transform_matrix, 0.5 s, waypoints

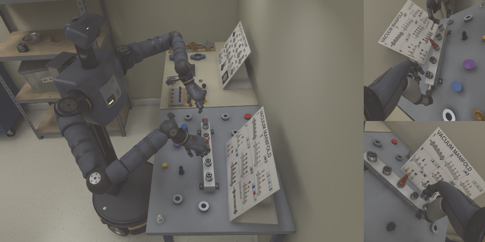R 577 -108 154, 0 0 -100, 86 51 0, 32, tips 15 23 124, 24 70 125, 6 71 126, -10 41 65, -21 39 60. L 474 172 153, 0 0 -100, -87 49 0, 33, tips 18 -15 116, 16 -82 120, 5 -45 90, -10 -41 65, -21 -39 60. Base. Camera 833 -791 1062, -30 65 -69, 93 35 -7
right matrix: -0.507 0.862 0.001 0.577 0.862 0.507 0.001 -0.108 0.000 0.001 -1.000 0.154; gripper: 0.032; thumb: 0.015 0.023 0.124; index: 0.024 0.070 0.125; middle: 0.006 0.071 0.126; ring: -0.010 0.041 0.065; little: -0.021 0.039 0.060
left matrix: -0.491 -0.871 -0.002 0.474 -0.871 0.491 0.003 0.172 -0.002 0.003 -1.000 0.153; gripper: 0.033; thumb: 0.018 -0.015 0.116; index: 0.016 -0.082 0.120; middle: 0.005 -0.045 0.090; ring: -0.010 -0.041 0.065; little: -0.021 -0.039 0.060
base: 0.000 0.000 0.000

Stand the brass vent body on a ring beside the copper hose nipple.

right matrix: -0.507 0.862 0.002 0.577 0.862 0.507 0.001 -0.108 0.000 0.002 -1.000 0.154
left matrix: -0.491 -0.871 -0.001 0.474 -0.871 0.491 0.003 0.172 -0.002 0.003 -1.000 0.153; gripper: 0.096; thumb: 0.015 0.013 0.123; index: 0.024 -0.106 0.124; middle: 0.006 -0.106 0.125; ring: -0.010 -0.041 0.066
